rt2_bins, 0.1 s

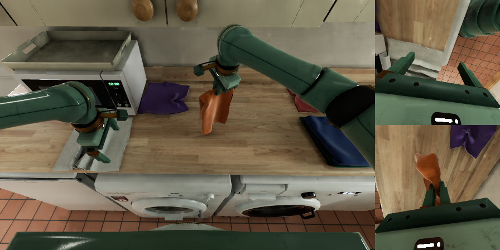R 563 -109 1153, 31 3 -95, 84 46 29, 11. L 373 254 1085, 11 -1 -99, -99 1 -11, 108. Base. Head 0 52. Camera 100 0 1528, 62 0 -78, 0 -100 0

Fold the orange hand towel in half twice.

0 133 123 128 133 124 116 241 128 128 128 128 128 128 4 128 128 128 128 128
